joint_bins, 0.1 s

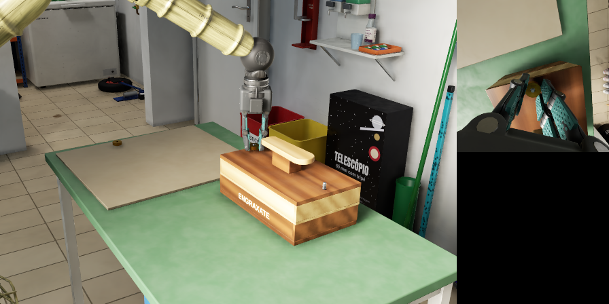R joints 132 10 -3 74 -5 -59 108, 895 -359 135, -1 0 -100, 91 -42 -1, 25. Torso joints 526. Camera 291 -1533 633, 38 85 -37, 91 -41 0

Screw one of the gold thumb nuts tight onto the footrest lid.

128 128 128 128 128 128 129 86 128
